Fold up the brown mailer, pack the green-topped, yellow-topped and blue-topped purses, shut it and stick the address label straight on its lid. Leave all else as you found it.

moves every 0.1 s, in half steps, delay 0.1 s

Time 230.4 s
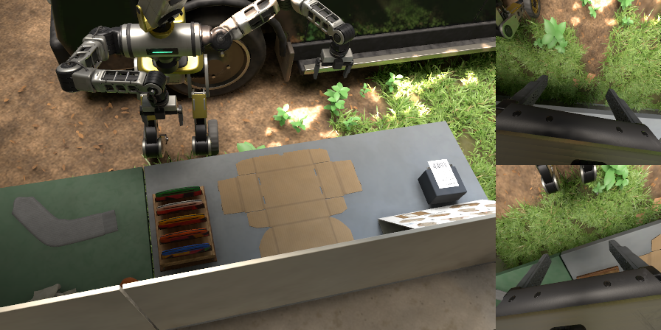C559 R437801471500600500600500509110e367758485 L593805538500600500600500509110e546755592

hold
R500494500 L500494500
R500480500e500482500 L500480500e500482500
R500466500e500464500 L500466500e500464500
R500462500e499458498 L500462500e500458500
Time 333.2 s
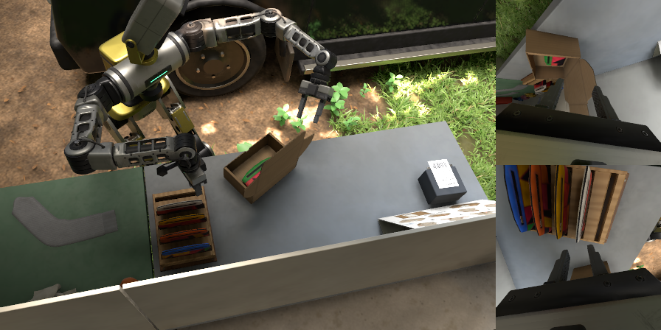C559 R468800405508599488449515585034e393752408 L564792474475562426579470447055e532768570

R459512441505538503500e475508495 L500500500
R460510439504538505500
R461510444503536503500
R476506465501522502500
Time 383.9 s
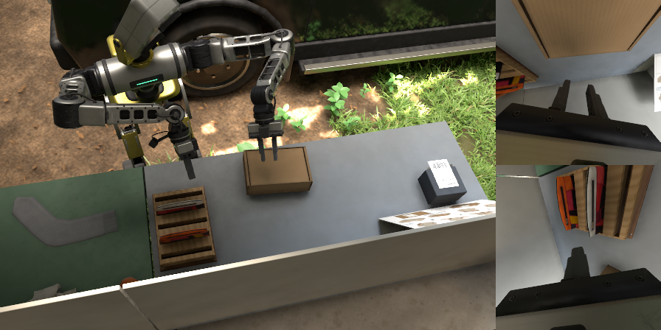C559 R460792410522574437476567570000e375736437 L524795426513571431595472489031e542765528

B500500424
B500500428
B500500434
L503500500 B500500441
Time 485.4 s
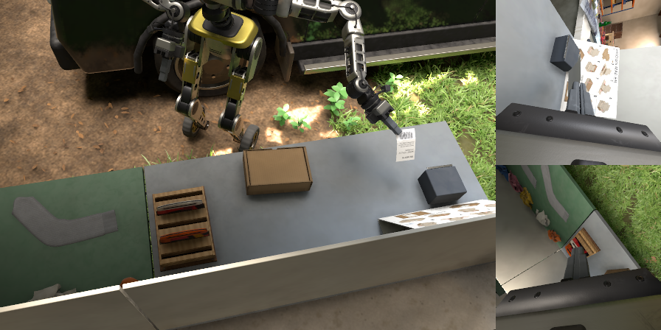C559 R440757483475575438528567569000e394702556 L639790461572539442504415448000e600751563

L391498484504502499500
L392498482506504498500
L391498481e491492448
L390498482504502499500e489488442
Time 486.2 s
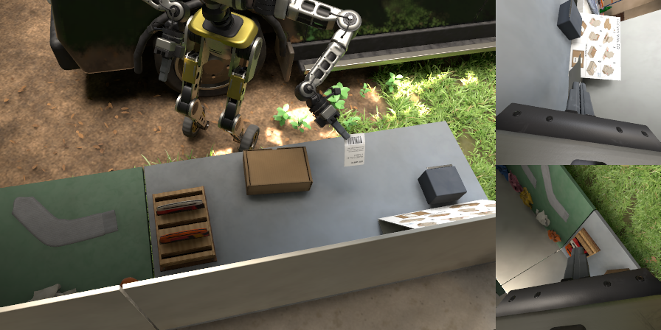C559 R440757484475574438528567569000e394702556 L595789454570541442500418443000e596745543

L392504482506502498500
L392506482506502498500
L392508482504502499500
L392508482504502499500
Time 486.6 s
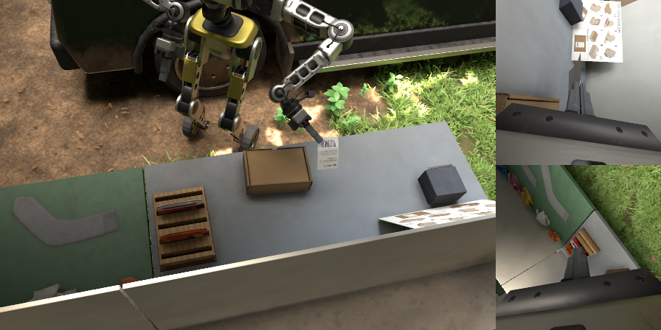C559 R440757484475575438528567569000e394702556 L568790450570542442497420439000e582740520

L392508482503504497500
L392508482503504497500
Re500502500 L394508484504504499500e412494440
L394508484506504498500e407488447
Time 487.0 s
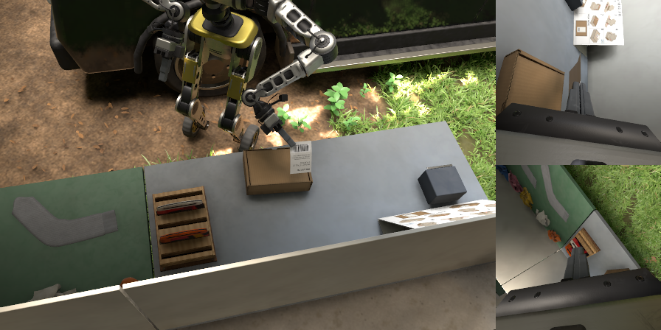C559 R440757484475575438528567569000e394702556 L545792446569542441494422438000e564739505

L401504483504502499500e410496457
L437504490503502500500
L479502497
hold
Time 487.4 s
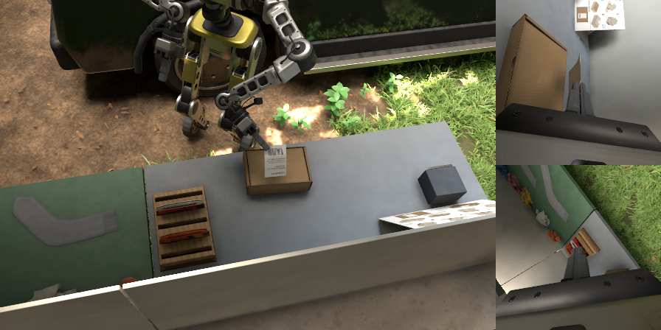C559 R440757483475575438528567569000e394702556 L528793444568543441493424435000e552739499

hold
hold
L500500500
L501510502
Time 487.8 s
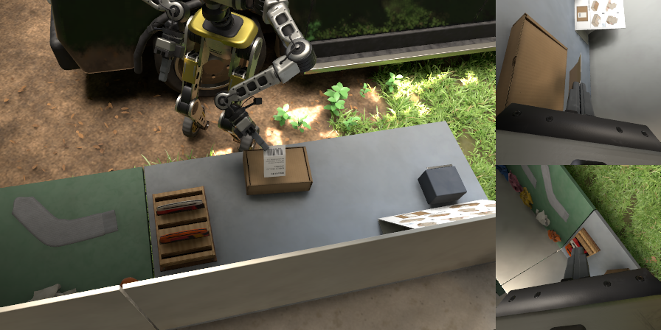C559 R440757483475575438528567569000e394702556 L528793444568543441493424435000e552739499

L501524502500502497500
L501532502
L501530502
L501524504
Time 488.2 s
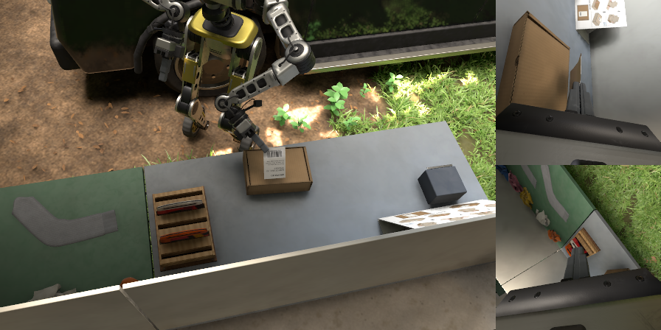C559 R440757483475575438528567569000e394702556 L528798444568543440491424435000e551741499

L498522510
L497522515
L498520520
L498522523
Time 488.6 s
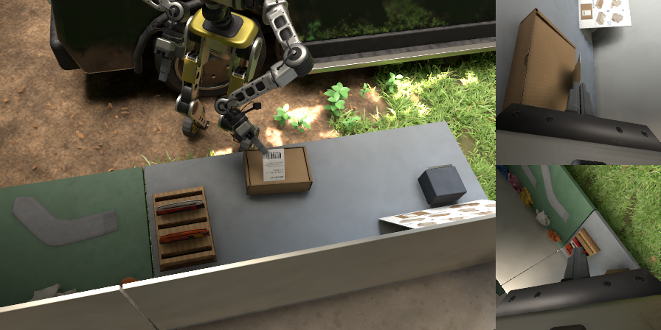C559 R440757483475575438528567569000e394702556 L528803446568543440491424435000e550744499

L498526520
L497528515
L499530514
L499530511e490508498
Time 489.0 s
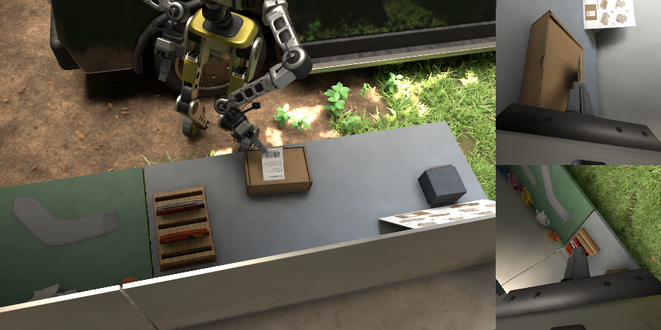C559 R440757484475575438528567569000e394702556 L527809450568543440491424435000e549748499

L500532510
L499524506
hold
hold
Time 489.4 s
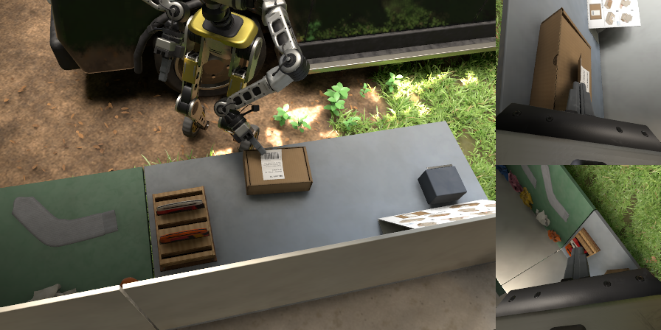C559 R440757483475575438528567569000e394702556 L527814452568543440491424435000e547749498

hold
L500500500
L500500500500500500516
hold
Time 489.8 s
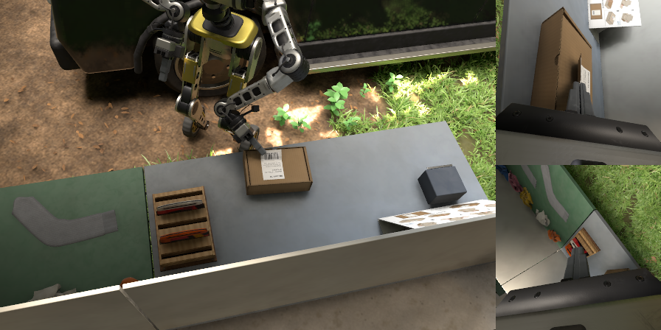C559 R440757484475575438528567569000e394702556 L527815452568543440491424435001e547750498

hold
hold
L500500503
L499496514
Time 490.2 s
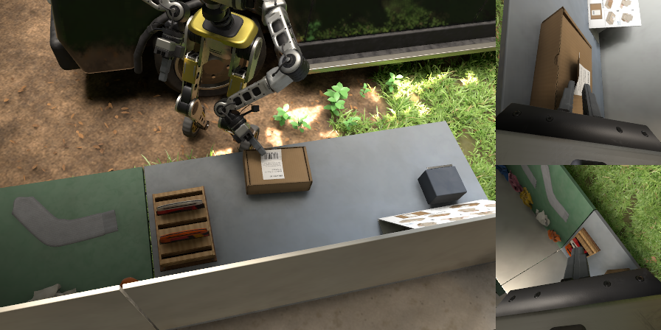C559 R440757484475575438528567569000e394702556 L527815452568543440491424435016e547750498

L497492528
L497490534
L497488534
L497470528
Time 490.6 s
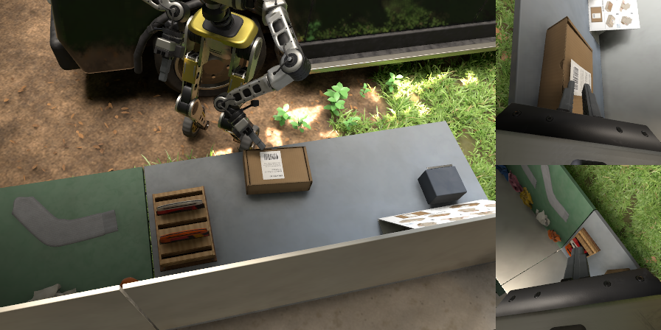C559 R440757484475575438528567569000e394702556 L527813459568543440491424435016e549749499

L498452517500500500500
L502448499501506504500
L506456482505512509500
L510478471508518516500
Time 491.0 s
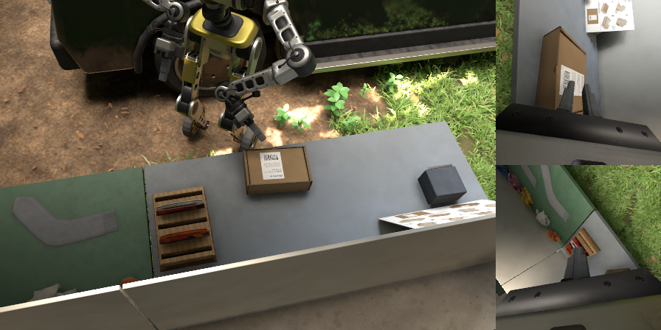C559 R440757484475575438528567569000e394702556 L527804460565545438491424435016e553745500

L513498466511524522500
L515508465510528525500
L513508466510530525494
L512508467510530525500
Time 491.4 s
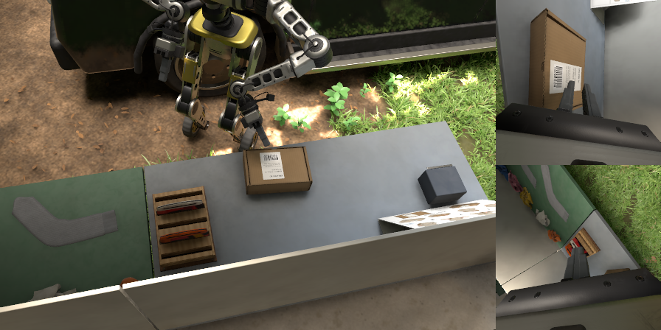C559 R440757483475575438528567569000e394702556 L530803453545559432491428431016e566741507

L510508468509530524500
L512508467511528522500
L512508467512528524497
L511506470512528527500
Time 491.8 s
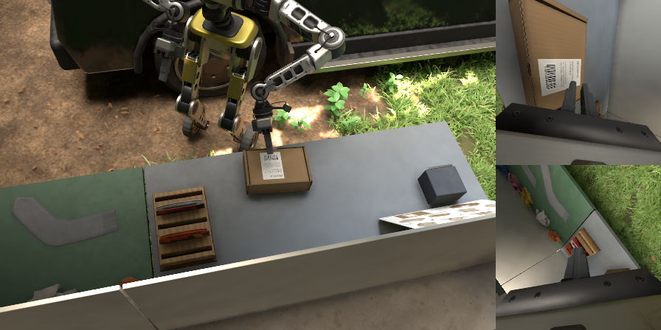C559 R440757484475575438528567569000e394702556 L532805445515571431487432427004e581741519

L511508470510528525500
L510512468511528522500
L509518464508524519495
L508534452505514512500e481498480
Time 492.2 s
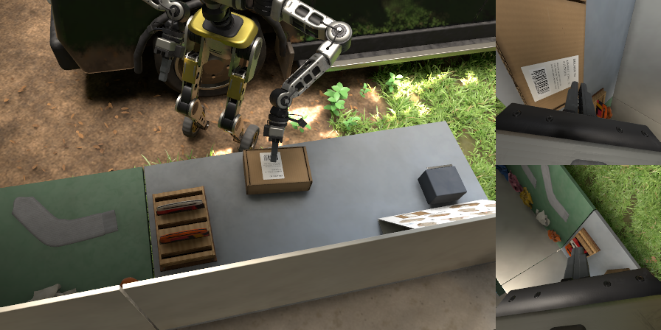C559 R440757484475575438528567569000e394702556 L535807438489576436484436425000e585741524

L505550447501504504500e467500460
L502538465e474502472
Le492502491
hold
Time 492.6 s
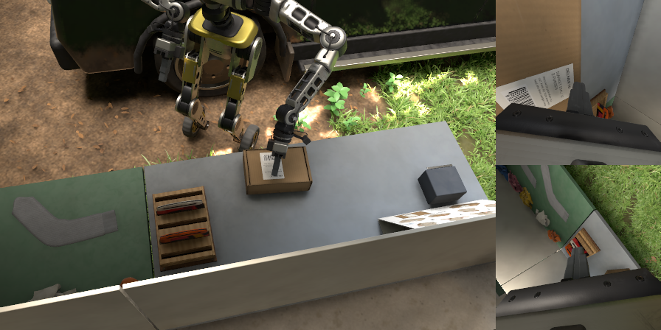C559 R440757483475575438528567569000e394702556 L536814430486576437484436425000e581741518

R500498500 L501500502
L500504500
L498512504
L498520507
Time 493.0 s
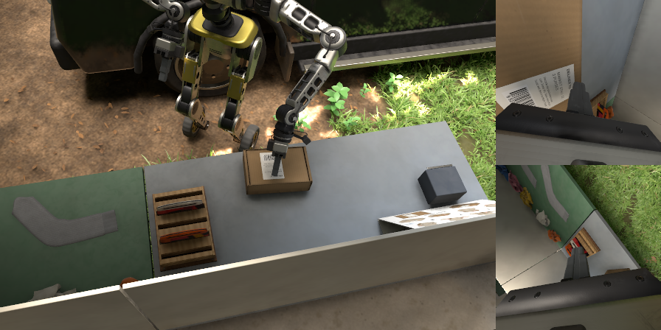C559 R440757483475575438528567569000e394702556 L536815431487577437484436425000e580742518

L498530504
L498536501
L498528501
hold
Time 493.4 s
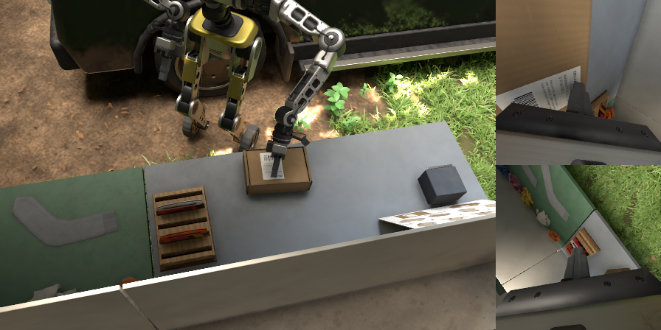C559 R440756484475574438528567569000e394702556 L536818431487575435484434427000e580743518

hold
hold
hold
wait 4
L498508501
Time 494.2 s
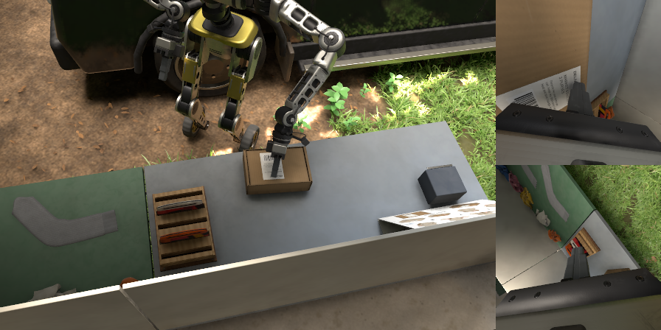C559 R440756484475574438528567569000e394702556 L536818431487575435484434427000e580743518

L498490507
L496486529
L494492549
L496518537
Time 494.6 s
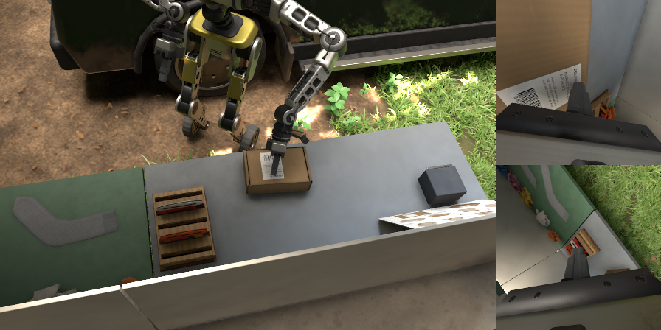C559 R440757483475575438528567569000e394702556 L535817434487577437484436425000e582742520

L499538514
L498530501
L500528503
hold
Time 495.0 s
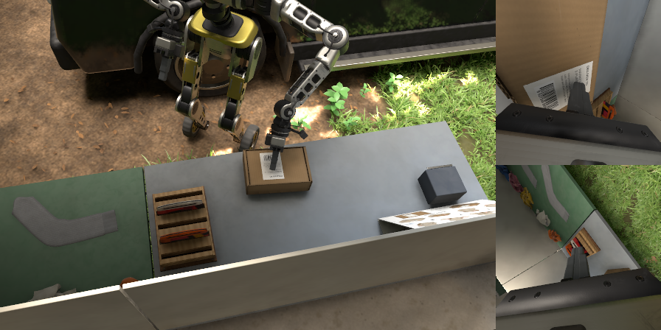C559 R440756484475574438528567569000e394702556 L535818438487575435484434427000e583743522

hold
hold
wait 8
L500524503
L500508503
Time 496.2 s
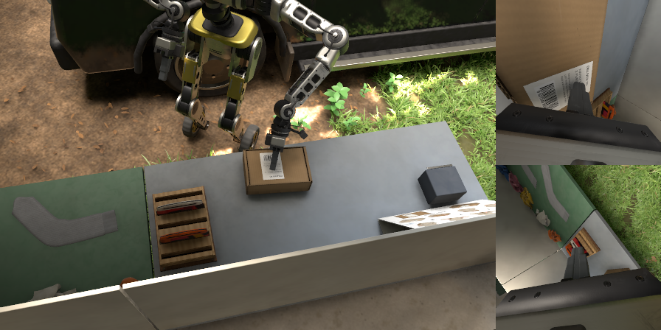C559 R440756484475574438528567569000e394702556 L535818438487575435484434427000e583744522

L499490506
L497486528
L495492548
L496518537
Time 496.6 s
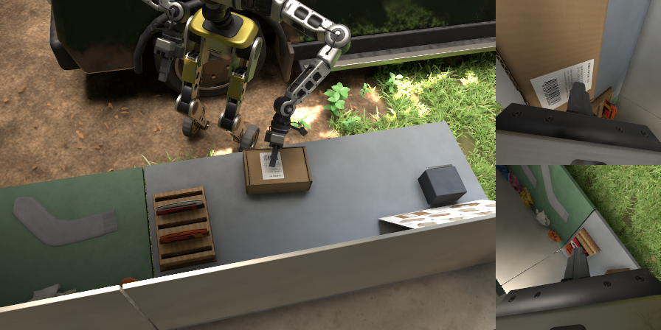C559 R440757483475575438528567569000e394702556 L534817442487576437484436425000e585743524

L499538511
L500532500
hold
hold
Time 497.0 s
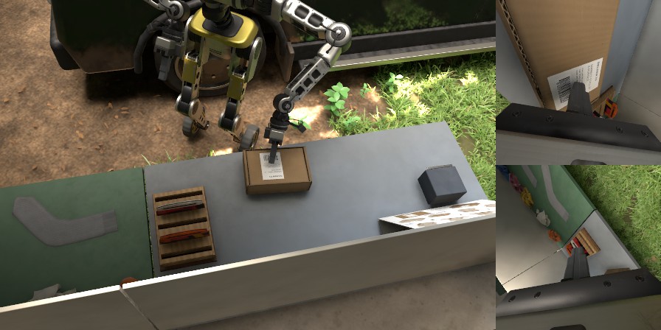C559 R440756484475574438528567569000e394702556 L534819445486575435484434427000e586744526

hold
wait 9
L501524502
L501508502
L499490506
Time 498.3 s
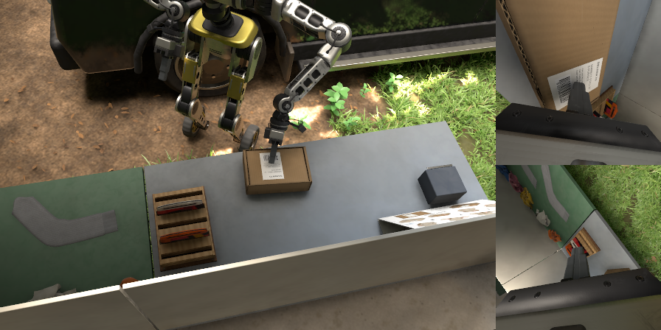C559 R440756484475574438528567569000e394702556 L534819445487575435484434427000e586744526

L497486528
L495492548
L498518538
L497538513
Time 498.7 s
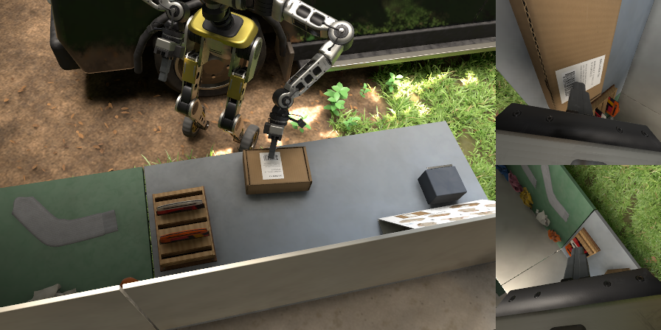C559 R440756483475575438528567569000e394702556 L533817451487576437484435425000e589744529

L498532501
hold
hold
hold
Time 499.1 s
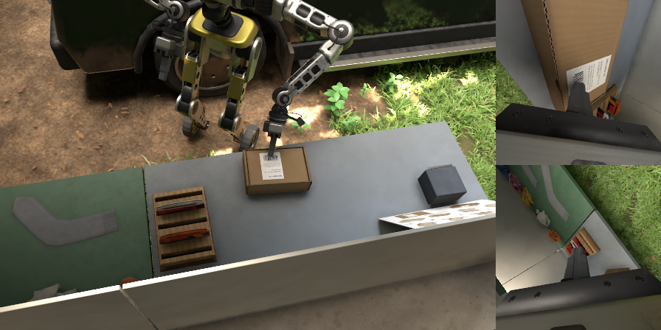C559 R440756484475574438528567569000e394702556 L533819453487575435484434427000e589744529

hold
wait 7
L500522500
L500504500
L501486494
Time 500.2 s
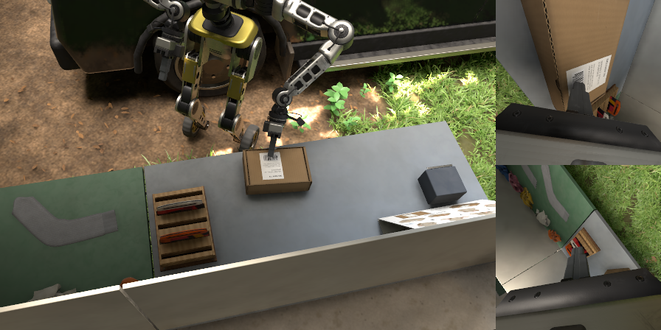C559 R440756484475574438528567569000e394702556 L533819453487575435484434426000e589744529

Re498500501 L503476456e489488483
L508476416e474484459
L510490399e460486445
L509508410
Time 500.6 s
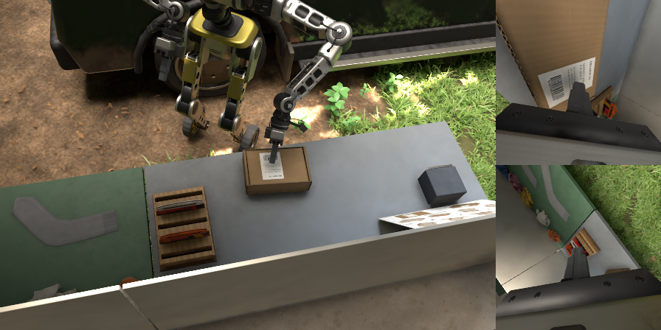C559 R440756484475574438528567569000e394702556 L534815441487576437484436425000e586742525

L505526447
L502542483
L502530499
hold
